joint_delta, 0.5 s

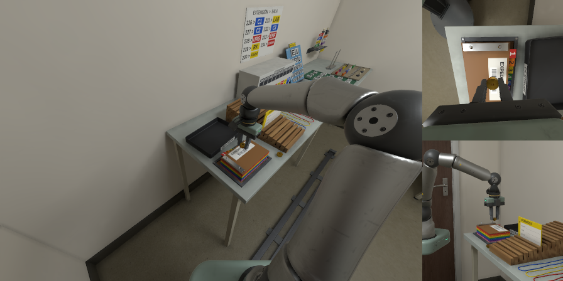R joints 44 26 58 102 -23 66 -116, 518 10 114, 0 0 -100, 68 73 0, 25. Torso joints 370. Base. Head 0 42. Camera 16 150 588, 74 0 -67, 0 -100 0

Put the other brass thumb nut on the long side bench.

R515559401408486514580475 B500500500
